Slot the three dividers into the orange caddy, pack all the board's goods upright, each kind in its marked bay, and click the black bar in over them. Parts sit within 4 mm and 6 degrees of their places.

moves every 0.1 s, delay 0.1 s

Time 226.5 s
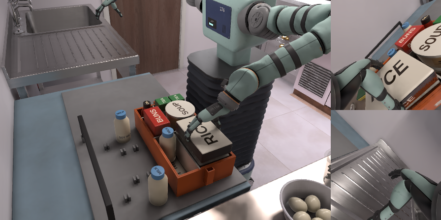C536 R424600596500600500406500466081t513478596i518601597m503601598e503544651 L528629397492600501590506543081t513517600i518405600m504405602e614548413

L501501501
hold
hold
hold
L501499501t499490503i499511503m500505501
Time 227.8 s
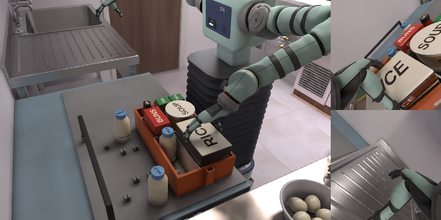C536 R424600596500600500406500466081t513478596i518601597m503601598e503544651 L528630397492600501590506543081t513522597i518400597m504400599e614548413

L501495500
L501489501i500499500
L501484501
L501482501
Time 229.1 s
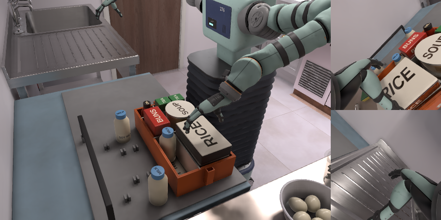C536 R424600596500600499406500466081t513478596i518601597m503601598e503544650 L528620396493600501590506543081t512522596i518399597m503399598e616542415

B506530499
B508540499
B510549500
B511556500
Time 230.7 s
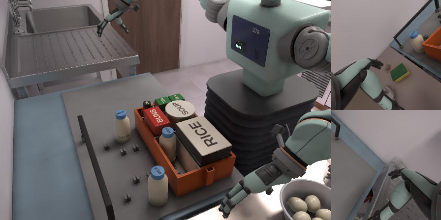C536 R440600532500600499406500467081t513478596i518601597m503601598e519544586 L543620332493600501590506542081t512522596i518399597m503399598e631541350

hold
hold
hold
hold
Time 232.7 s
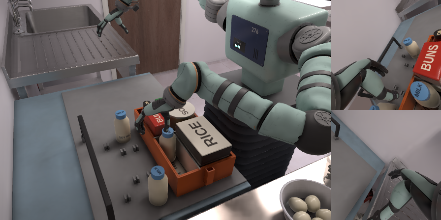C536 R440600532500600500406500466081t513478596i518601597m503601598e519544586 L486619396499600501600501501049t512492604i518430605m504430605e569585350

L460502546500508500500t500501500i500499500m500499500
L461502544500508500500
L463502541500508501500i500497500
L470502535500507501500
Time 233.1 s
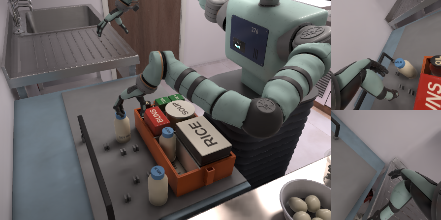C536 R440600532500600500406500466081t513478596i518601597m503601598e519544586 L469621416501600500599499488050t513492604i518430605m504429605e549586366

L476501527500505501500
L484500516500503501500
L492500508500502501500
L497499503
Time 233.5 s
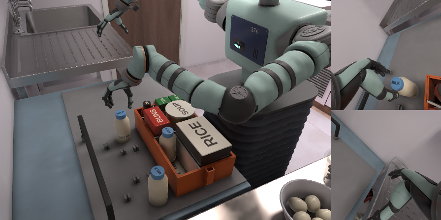C536 R440600532500600499406500466081t513478596i518601597m503601598e519544586 L461621425501600499598499482051t513492604i518429605m504429605e542586375

hold
hold
hold
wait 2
L502499498
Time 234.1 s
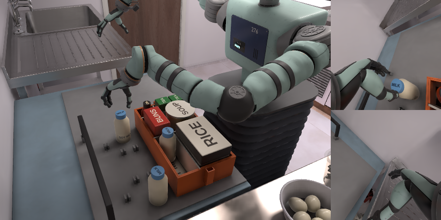C536 R440600532500600499406500466081t513478596i518601597m503601598e519544586 L460622425500600500598500482051t513492604i518429605m504429605e542586376

hold
L502498498
hold
hold
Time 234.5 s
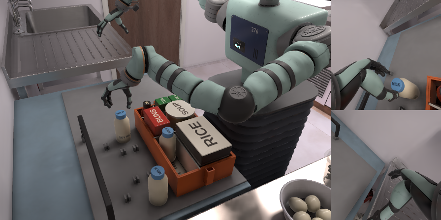C536 R440600532500600499406500466081t513478596i518601597m503601598e519544586 L460622425500600500598500482051t513492604i518429605m504429605e542586375

L502501500
L502504500
L502508499
L502512499
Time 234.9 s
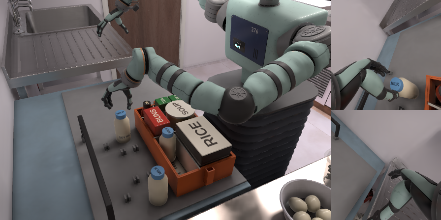C536 R440600532500600499406500466081t513478596i518601597m503601598e519544586 L461624425500600500598500482051t513492604i518429605m504429605e542588375

L502514500
L502513500
L501509500
L501505500
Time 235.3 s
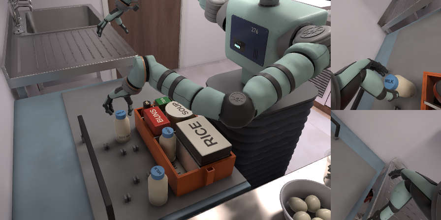C536 R440600532500600499406500466081t513478596i518601597m503601598e519544586 L461630425500600500598500482051t513492604i518429605m504429605e543591376

hold
L502499499
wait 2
Lt500497500i500503500m500503500
Lt500495500i500505500m500505500
Lt500495500
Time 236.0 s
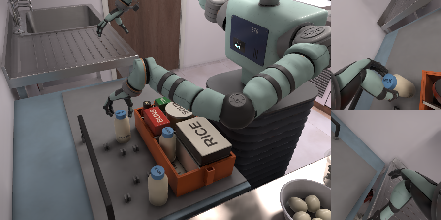C536 R440600532500600499406500466081t513478596i518601597m503601598e519544586 L461631425500600500598500482049t513491604i518430605m504430605e543591376

Lt500495500i500505500m500505500
Lt500496500i500505500m500505500
Lt500496500i500505500m500505500
Lt500496500i500505500m500505500
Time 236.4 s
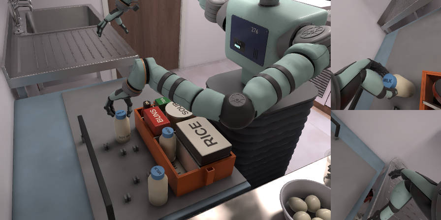C536 R440600532500600499406500466081t513478596i518601597m503601598e519544586 L461631425500600500598500482037t513486604i518437605m504436605e543591376

Lt500496500i500505500m500505500
Lt500496500i500501500m500505500
Lt500497500i500503500m500501500
Lt501490498i500507498m500502499
Lt501483496i499512497m500504498
Lt501481495i499513497m500506498
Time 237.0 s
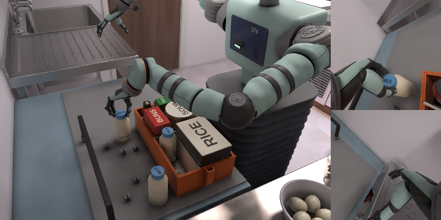C536 R440600532500600499406500466081t513478596i518601597m503601598e519544586 L461631425500600500598500482030t513483605i518440605m504440605e543591376

L501494499t501480495i499514497m500507498
L501487499
L502477499t502481495i500514496
L504468499
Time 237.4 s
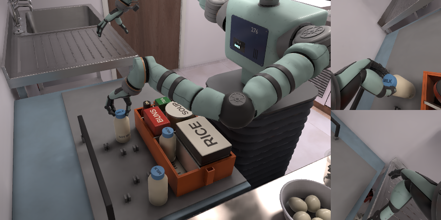C536 R440600532500600499406500466081t513478596i518601597m503601598e520544586 L461628424500600500598500482029t512482604i518441606m503441605e543589375

L508461496
L513459491
L519458485501499500500
L525457480
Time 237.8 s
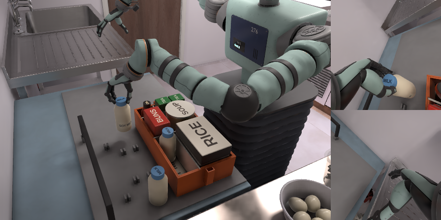C536 R440600532500600499406500466081t513478596i518601597m503601598e520544586 L464612422500600500598500483029t513482605i518441605m503441605e545580369

L530456476500498500500
L534458474
L535463473500498499500
L536470472500498499500
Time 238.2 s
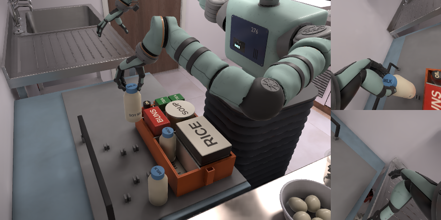C536 R440600532500600499406500466081t513478596i518601597m503601598e520544586 L477594411499600500599501485029t513482605i518441605m503441605e555570357

L536477471500498499500
L536484471500498499500
L536492471500498499500
L535499472500498499500
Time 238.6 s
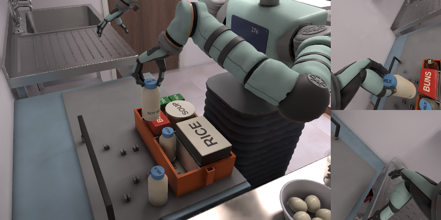C536 R440600532500600499406500466081t513478596i518601597m503601598e519544586 L493586399499600500599501488029t513482605i518441605m503441605e571564347

L531505476500498499500
L526512480500498499500
L519519485
L512523490
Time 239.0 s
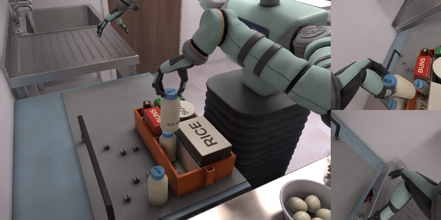C536 R440600532500600499406500466081t513478596i518601597m503601598e519544586 L505590389499600500600501491029t513482605i518441605m503441605e586566342

L507526495
L503526498
L502519500
L502511501
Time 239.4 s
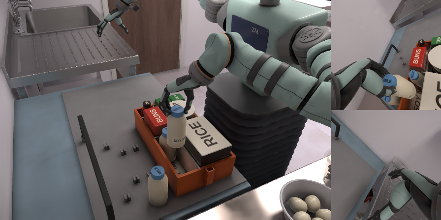C536 R440600532500600499406500466081t513478596i518601597m503601598e519544586 L507602387500600500600500491029t513482605i518441605m503441605e589572341

L502504500
L501499500
hold
hold
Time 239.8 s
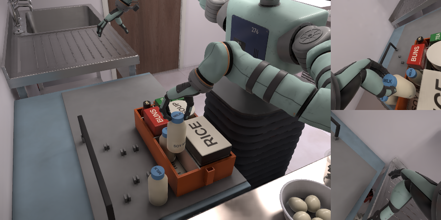C536 R440600532500600499406500466081t513478596i518601597m503601598e519544586 L507604387500600500600500491029t513482605i518441605m503441605e589573341

hold
hold
L501498501
hold
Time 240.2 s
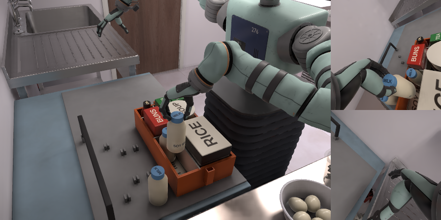C536 R440600532500600499406500466081t513478596i518601597m503601598e519544586 L507604387500600500600500491029t513482605i518441605m503441605e589573341

hold
hold
L502502500
L502508500
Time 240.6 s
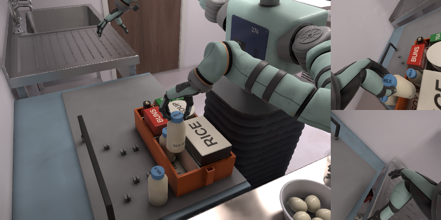C536 R440600532500600499406500466081t513478596i518601597m503601598e519544586 L507604387500600500600500491029t513482605i518441605m503441605e589573341

L501516500
L501523500
L501526500500499500500
L501526500
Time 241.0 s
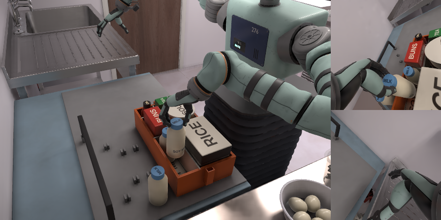C536 R440600532500600499406500466081t513478596i518601597m503601598e519544586 L507613387500600500600500491029t513482605i518441605m503441605e590579342

L502525500
L502525501
L501521501
L501515500
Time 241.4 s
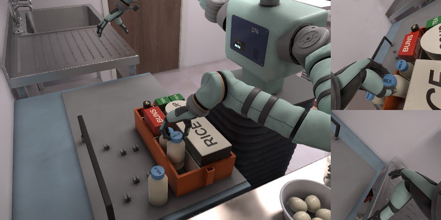C536 R440600532500600499406500466081t513478596i518601597m503601598e519544586 L507625387500600500600500492029t513482605i518441605m503441605e591586343

L501508500
L502504500
Lt503480494i498513496
hold
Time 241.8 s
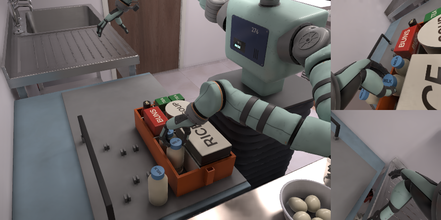C536 R440600532500600499406500466081t513478596i518601597m503601598e519544586 L507629387500600500600500492029t513482605i518441605m503441605e592588343

hold
L501499500t502485497i500510498m501505499
L501500500t500495499i500504499m500502499
L501499500t499501500i501500500m500499500
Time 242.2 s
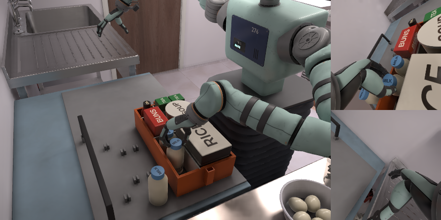C536 R440600532500600499406500466081t513478596i518601597m503601598e519544586 L507630387500600500600500492029t514482604i517440605m503441605e592588343

Lt499501500i500499500
L501498500t499502500i500498500m500498500
L501497500t500502500i500498500m500497500
L502495500t499505500i500494500m500494500
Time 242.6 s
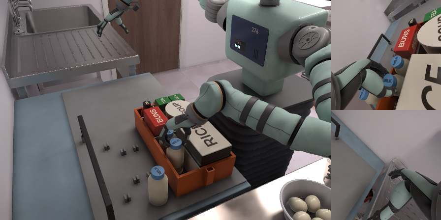C536 R440600532500600499406500466081t513478596i518601597m503601598e519544586 L507629388500600500600500492034t514484604i518438606m503439605e591588343

L502492499t499508500i500491500m500490500
L501487499m500492500
L500482499500499500500
L499482497500496500500
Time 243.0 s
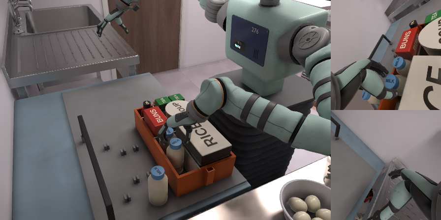C536 R440600532500600499406500466081t513478596i518601597m503601598e519544586 L507626387500600500600500492049t513491605i518430606m503430605e591585343

L498483493500493500500
L496486489500489500500
L494490486500485500500
L493494483500482501500
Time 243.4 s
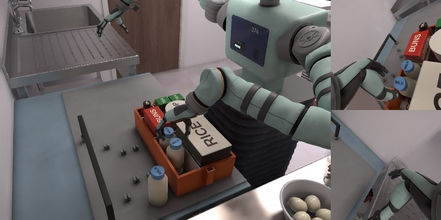C536 R440600532500600499406500466081t513478596i518601597m503601598e519544586 L505619383500600500600500506051t512492604i518429606m503429605e589581342

L492496481500480501500
L492498480500479500500
L492499480500479500500
L492500480500480500500
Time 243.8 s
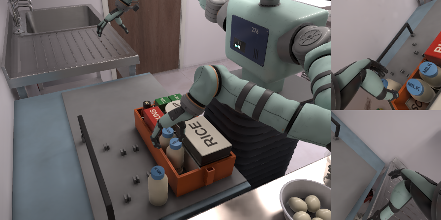C536 R440600532500600499406500466081t513478596i518601597m503601598e519544586 L501618375500600501593500536051t512492604i518429606m503429605e586580343

L492502480499480500500
L492503480499480500500
L492504482500481501500
L494503485500483501500
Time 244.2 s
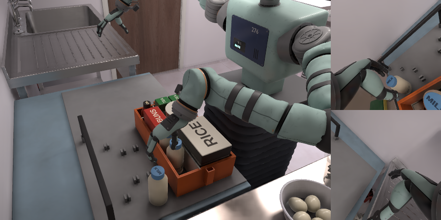C536 R440600532500600499406500466081t513478596i518601597m503601598e519544586 L497620366500600501578499563051t512492604i518429606m503429605e580580344

L496502488499487500500
L497501492499491500500
L499500495499495500500
L500499498500498500500
